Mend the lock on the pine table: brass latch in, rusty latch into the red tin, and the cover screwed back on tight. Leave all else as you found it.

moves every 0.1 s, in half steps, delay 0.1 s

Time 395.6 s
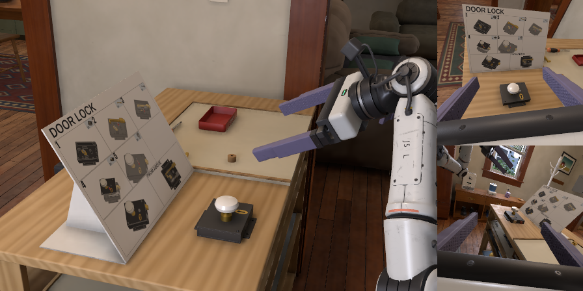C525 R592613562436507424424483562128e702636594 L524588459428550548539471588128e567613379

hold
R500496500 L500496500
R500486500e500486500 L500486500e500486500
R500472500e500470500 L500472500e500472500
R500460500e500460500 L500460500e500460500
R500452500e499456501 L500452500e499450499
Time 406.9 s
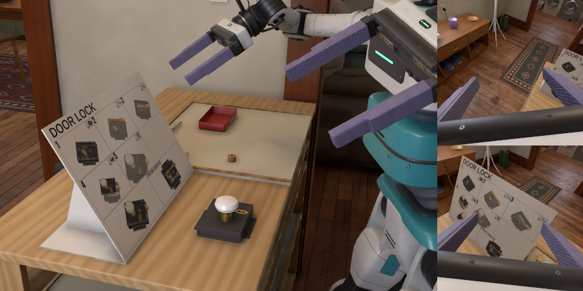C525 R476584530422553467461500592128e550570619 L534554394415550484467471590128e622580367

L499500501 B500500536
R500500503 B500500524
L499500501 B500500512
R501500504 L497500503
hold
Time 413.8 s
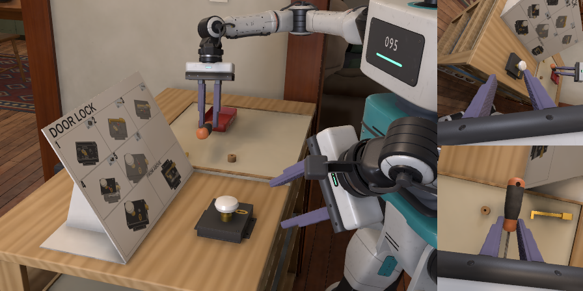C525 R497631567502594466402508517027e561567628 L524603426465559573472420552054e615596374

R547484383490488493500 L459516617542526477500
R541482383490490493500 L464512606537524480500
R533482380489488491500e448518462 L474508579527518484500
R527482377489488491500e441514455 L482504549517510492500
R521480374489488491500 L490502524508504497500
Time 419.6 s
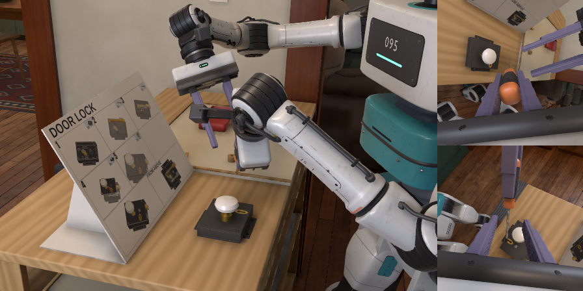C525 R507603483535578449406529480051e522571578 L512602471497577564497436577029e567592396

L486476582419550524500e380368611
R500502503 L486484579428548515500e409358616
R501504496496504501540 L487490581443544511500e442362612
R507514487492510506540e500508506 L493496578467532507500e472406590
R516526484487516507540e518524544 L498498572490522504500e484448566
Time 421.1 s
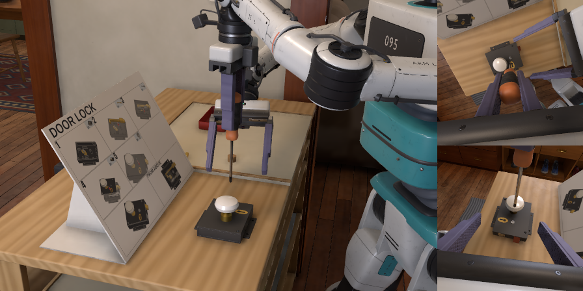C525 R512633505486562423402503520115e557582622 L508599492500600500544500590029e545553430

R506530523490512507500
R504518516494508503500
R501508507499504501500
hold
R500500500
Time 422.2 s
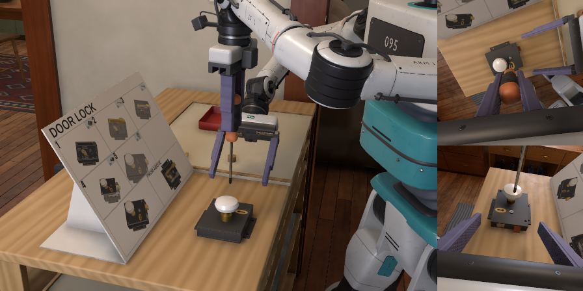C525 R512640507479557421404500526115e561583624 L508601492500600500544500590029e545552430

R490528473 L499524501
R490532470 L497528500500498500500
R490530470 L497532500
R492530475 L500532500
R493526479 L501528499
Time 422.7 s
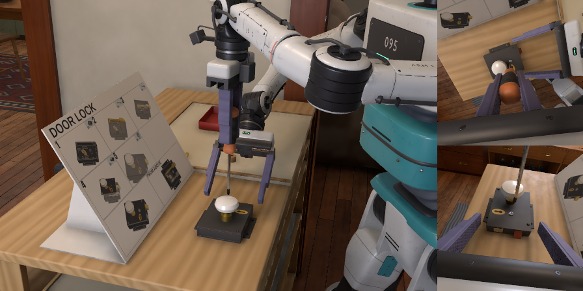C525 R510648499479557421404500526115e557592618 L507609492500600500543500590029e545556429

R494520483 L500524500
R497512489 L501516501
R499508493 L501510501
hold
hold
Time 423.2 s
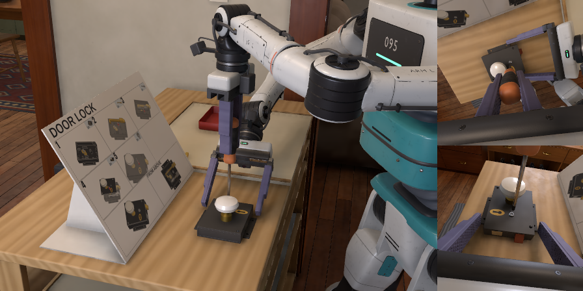C525 R509652496479558421404500526115e556595615 L507613493500600500543500590029e545558429

hold
R500500500500500500460
R500500500500500500460
R500500500500500500460
hold
R500500500500500500460
R499500501500500500490
R499500501500500500490
R500500500500500500490
hold
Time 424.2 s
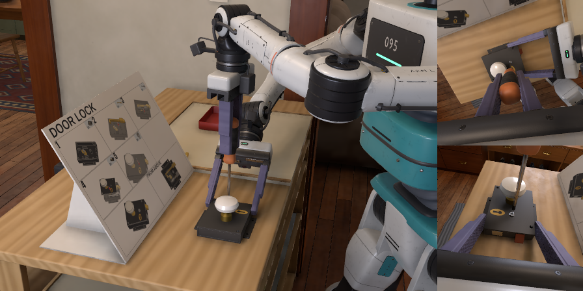C525 R509652496479557421404500526095e556595615 L507613493500600500543500590029e545558429

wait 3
L500506500500498500500
L503512500
L503514500
L500512500
L500514500
L500514500500498500500
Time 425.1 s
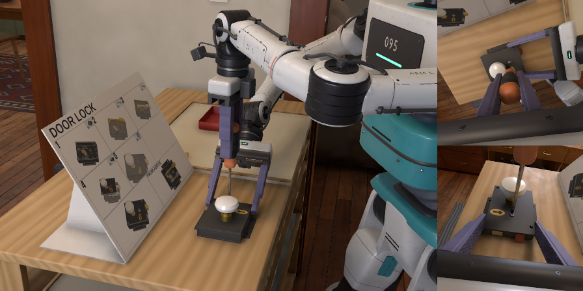C525 R509652496479558421404500526095e556595615 L508616493500600500542500591029e545560428

L500514500500488500500
L500514500500476500500
L499514499500462500500
L499514499500448500500
L499514499500424500500e501506496
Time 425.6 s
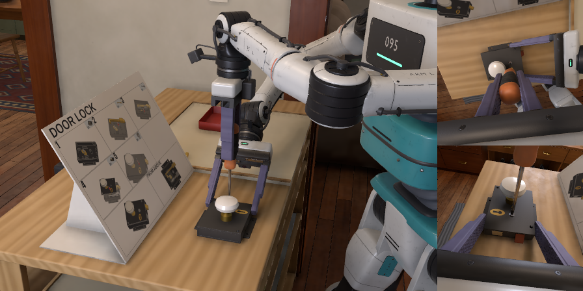C525 R509652496479558421404500526095e556595615 L508616493500600500521500598029e545561428

L501514499500402500500e500502497
L501514499500392500500
L501514499500390500500
L501514499500390500500
L500514500500390500500
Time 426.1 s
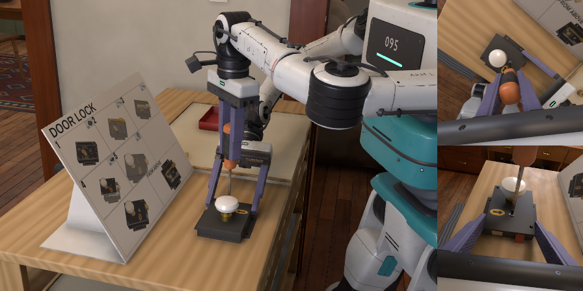C525 R509652496479558421404500526095e556595615 L508616492500600500433500574029e545561428

L500514500501390499500e501508496
L500514500501390499500e501508496
L500514500500392500500e500510500
L501514501500392500500e500510500
L500512500500390500500
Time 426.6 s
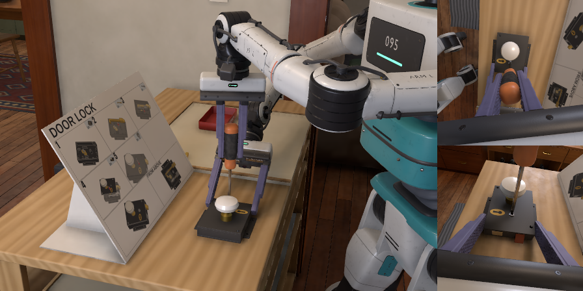C525 R509652496479558421404500526095e556595615 L508616492500600500402500480029e545562428

L500512500500390500500
L500512500500390500500
L500512500500390500500
L500512500500390500500e500508500
L499512501500390500500e501510499
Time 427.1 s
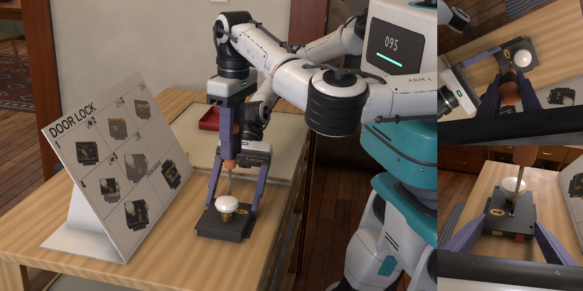C525 R509652496479558421404500526095e556595615 L508616492500600500469500405029e545564429

L499512501500390500500e501510499
L499512501500390500500e501510499
L500512500500392500500e501496493
L500512500500392500500e500490494
L497512500500390500500e501502496
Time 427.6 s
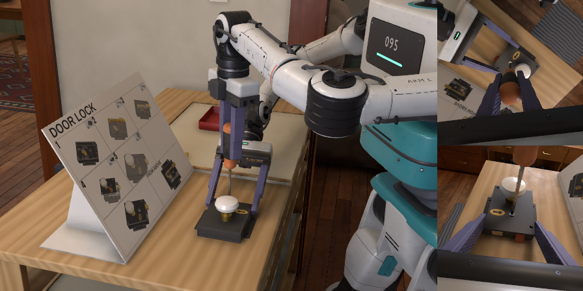C525 R509652496479558421404500526095e556595615 L508616493500600500566500425029e545563429

L497512500500390500500e501512499
L499512499500390500500e500510500
L499510499500398500500
L499500499500436500500
L499490499500486500500
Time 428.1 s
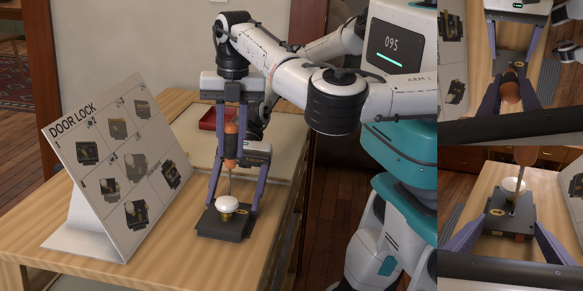C525 R509652496479558421404500526095e556595615 L508616493500600500599499512029e545564429

L500484500500544500500
L503486500500590500500
L501494499500610500500
L500498497500614500500e501488493
L501500499500614500500
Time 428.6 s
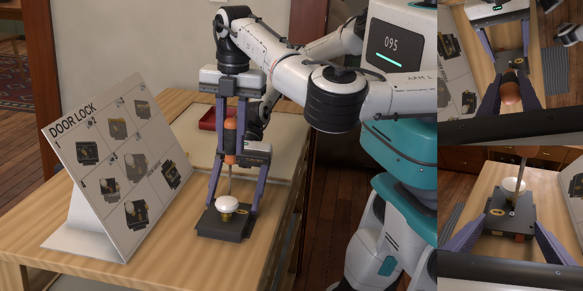C525 R509652496479557421404500526095e556595615 L508613493500600500586500449029e545561429

L501500501500612500500
L500500500500612500500
L500500497500614500500
L500500497500614500500e500492497
L501500499500614500500
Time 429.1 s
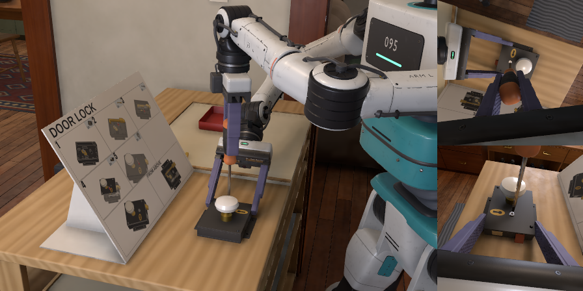C525 R509652496479557421404500526095e556595615 L508613492500600500495500400029e545560428

L499498499500614500500
L499500499500614500500
L500500500500612500500
L500500500500612500500e500492497
L499500499500614500500
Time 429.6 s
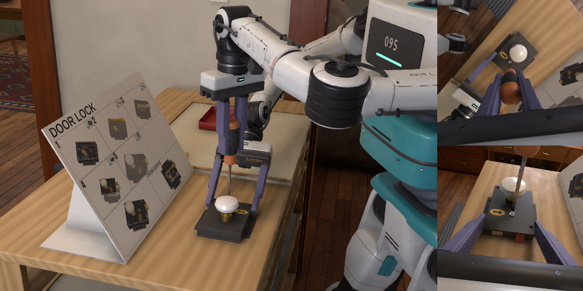C525 R509652496479557421403500526095e556595615 L508613492500600500409500458029e545559428

L497500500500614500500
L499500501500614500500
L500500500500614500500
L500500500501614501500e499494499
L499500501501614501500
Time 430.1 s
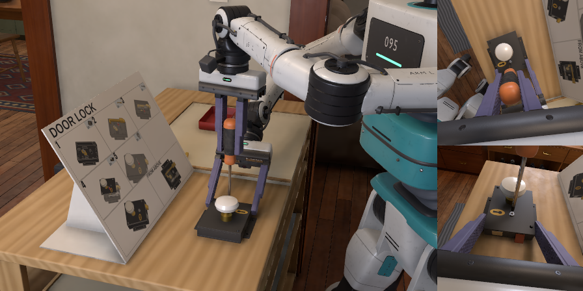C525 R509652496479557421403500526095e556595615 L508614492500600500422500562029e545559428

L499498501500614500500
L500500500500606500500
L500500500500564500500
L500500500500522500500
hold
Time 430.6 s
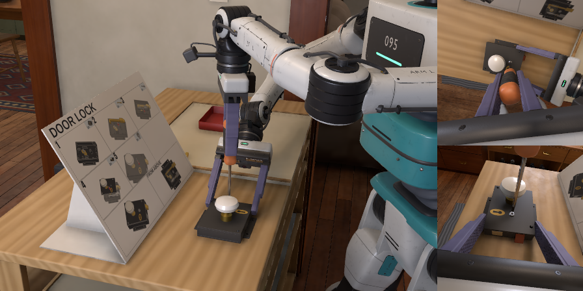C525 R509652496479557421404500526095e556595615 L507613492500600500493500600029e545559428

hold
L500502500
L500506500
L500508500
L500510500
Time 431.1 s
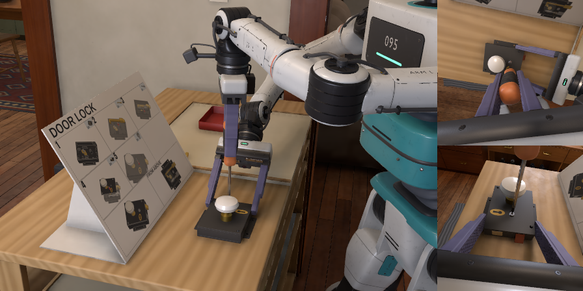C525 R509652496479557421403500526095e556595615 L507615492500600500494500600029e545559428

L500512500
L500510500500492500500
L501506499500452500500e500498497
L501506499500408500500
L500506497500390500500
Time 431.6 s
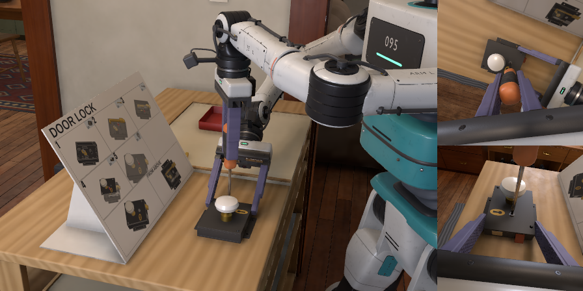C525 R509652496479557421403500526095e556595615 L508616492500600500459500591029e545560428

L501506499500386500500
L501506499500384500500e501504496
L501506499500384500500
L501506499501386499500
L500506500501386499500e499502501
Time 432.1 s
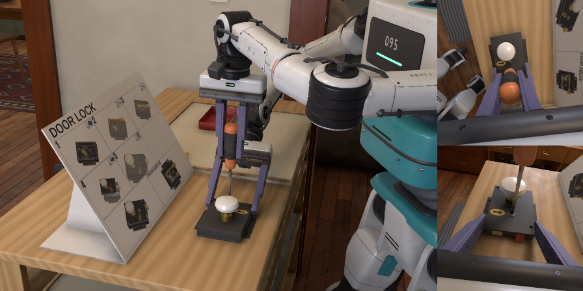C525 R509652496479557421404500526095e556595615 L508616492500600500400500506029e545561428

Re496496501 L500506500500384500500
L501506501500384500500
L500506500500384500500
L500506500500386500500
L500506500500386500500
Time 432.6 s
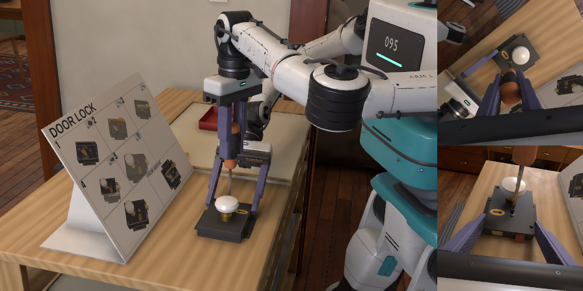C525 R509652496479557421404500526095e555595615 L508616492500600500449500414029e545562428

L500506500500384500500
L500506500500384500500e500504500
L500506500500384500500
L500506500500384500500
L499506501500386500500
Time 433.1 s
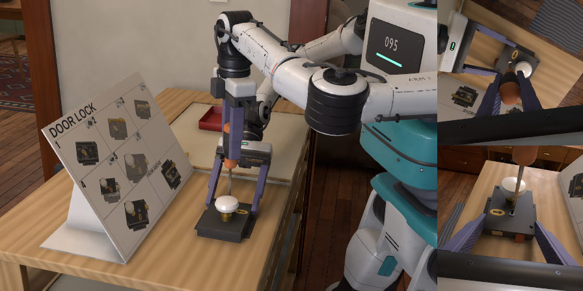C525 R509652496479558421404500526095e555595615 L508616493500600500553500415029e545564429

L499506501500386500500
L497506500500384500500e501504499
L499506499501384499500
L499504499500392500500
L500496500500434500500
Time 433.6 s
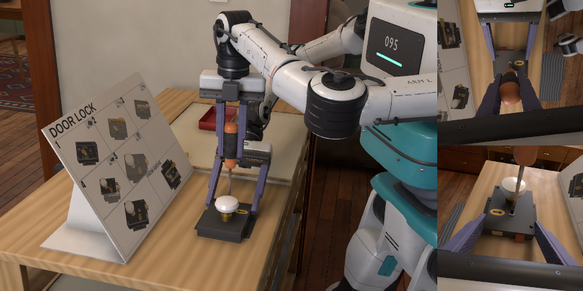C525 R509652496479558421404500526095e555594615 L508616493500600500600500506029e545565430

L500488500500484500500
L500484500500544500500e499470496
L500488500500590500500e500466492
L500494497500610500500e500480494
L501498499501614499500
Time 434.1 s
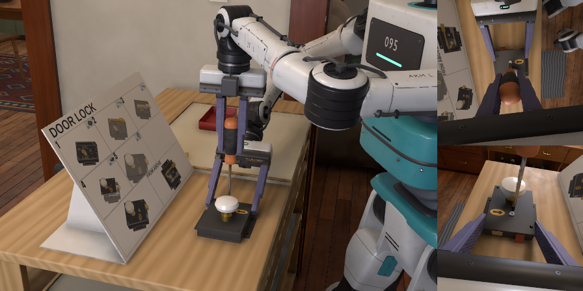C525 R509652496479558421404500526095e555595615 L508613493500600500591500459029e545560429

L501498499500612500500
L501500499500612500500
L501500499500614500500
L499500499500614500500e499492501
L499500499500614500500
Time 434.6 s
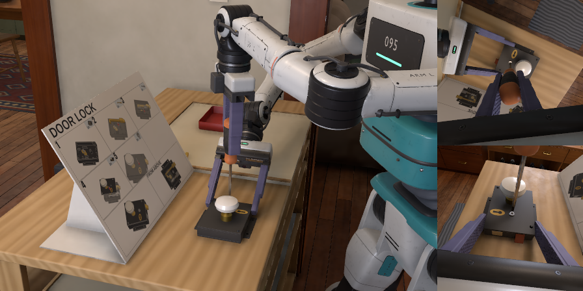C525 R509652496479558421404500526095e555595615 L508613492500600500505500400029e545560428

L499500499500612500500
L500500500500612500500
L500498500500614500500e500494497
L500498500500614500500
L499500499499614501500
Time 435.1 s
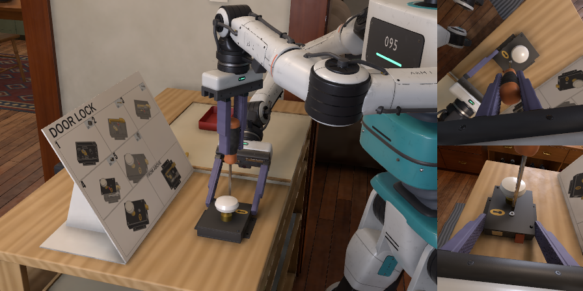C525 R509652496479557421403500526095e555595615 L508613492501600500414501449029e545559428

L499500499500614500500
L499500499500614500500e501494499
L499500501501614501500
L499500501501614501500
L499500501500614500500
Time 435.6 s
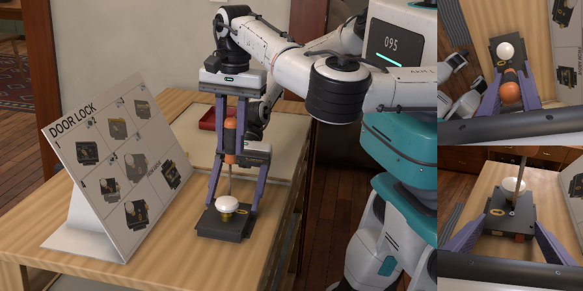C525 R509652496479557421403500526095e555595615 L508613492500600500415500553029e545559428

L499498499500614500500e500492500
L500498500500614500500
L499500501500604500500
L500502503500564500500
L500500500501522501500
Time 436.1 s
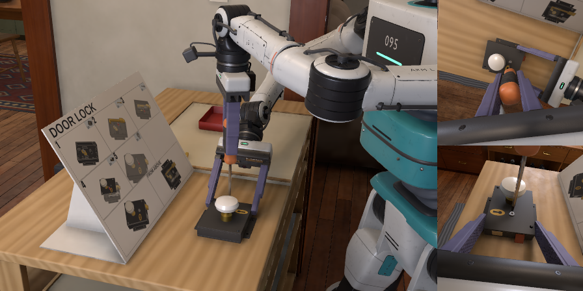C525 R509652496479557421403500526095e555594615 L508613493500600500492500600029e545558429

hold
L500498500500500500500
hold
L500500500
L500504500
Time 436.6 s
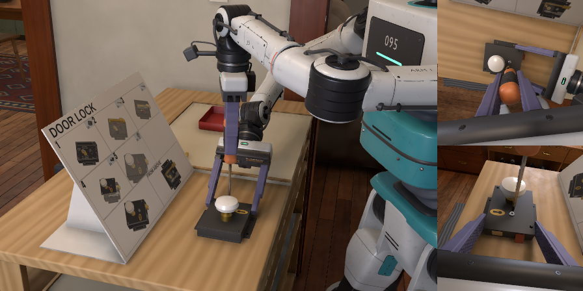C525 R509652496479557421403500526095e555594615 L508613493500600500494500600029e545558428

L500506500499502499500
L500508500
L500510500500500500500
L499512499
L499512499500492500500
